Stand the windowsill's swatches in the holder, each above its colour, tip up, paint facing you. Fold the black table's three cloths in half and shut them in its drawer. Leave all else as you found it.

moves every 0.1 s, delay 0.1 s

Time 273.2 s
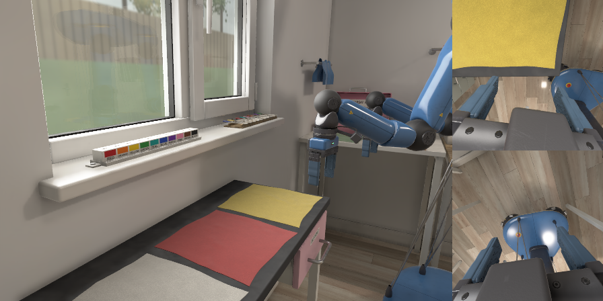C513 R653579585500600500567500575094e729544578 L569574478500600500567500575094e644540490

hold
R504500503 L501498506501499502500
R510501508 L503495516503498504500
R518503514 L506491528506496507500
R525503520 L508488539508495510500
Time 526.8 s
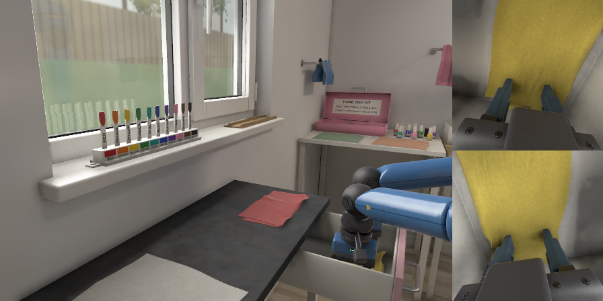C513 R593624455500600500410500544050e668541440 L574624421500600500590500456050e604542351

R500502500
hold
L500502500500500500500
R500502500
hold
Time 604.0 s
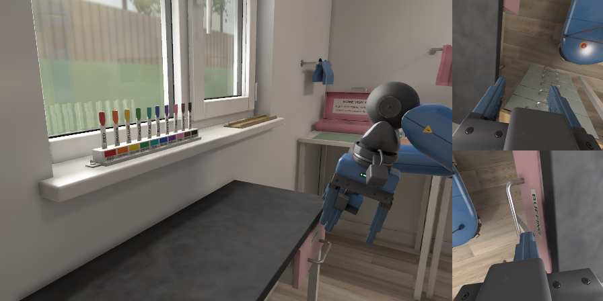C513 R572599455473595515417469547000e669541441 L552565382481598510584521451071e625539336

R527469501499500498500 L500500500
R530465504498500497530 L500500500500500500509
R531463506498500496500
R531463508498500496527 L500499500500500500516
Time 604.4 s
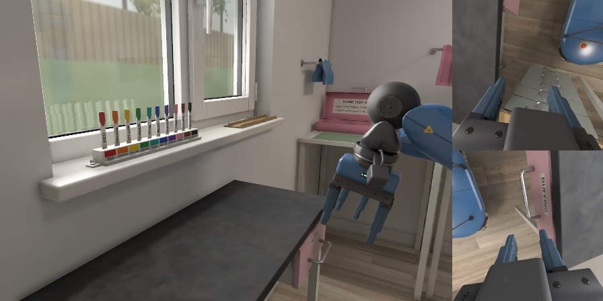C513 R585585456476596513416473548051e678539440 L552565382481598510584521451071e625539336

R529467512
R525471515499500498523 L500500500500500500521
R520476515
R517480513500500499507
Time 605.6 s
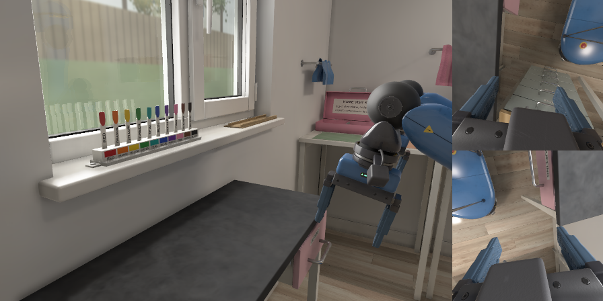C513 R601565465480597511415477548094e683538433 L552565382481598510584521451092e625539336

hold
hold
hold
hold
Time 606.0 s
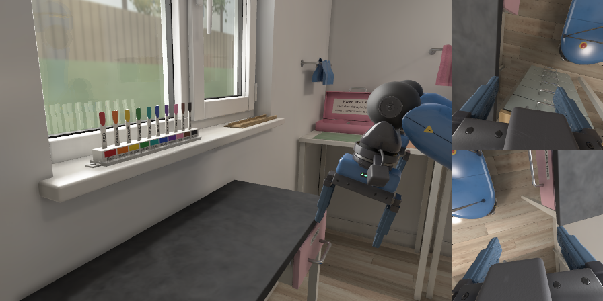C513 R601565465480597511415477548094e683538433 L552565382481598510584521451092e625539336

done
